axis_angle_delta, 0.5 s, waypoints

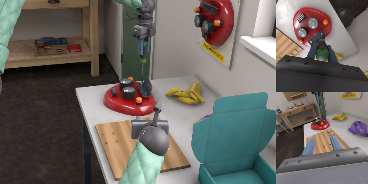R 669 210 963, -16 95 -27, 99 16 -1, 50. L 598 717 1002, 0 0 -100, 50 87 0, 32. Camera 741 -808 1608, -9 88 -47, 99 12 4

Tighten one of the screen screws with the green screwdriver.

right position: 0.0 0.0 0.0
left position: -0.1 0.0 -0.3; rotation: 0.13 -0.15 -0.98 0.2; gripper: 0.0
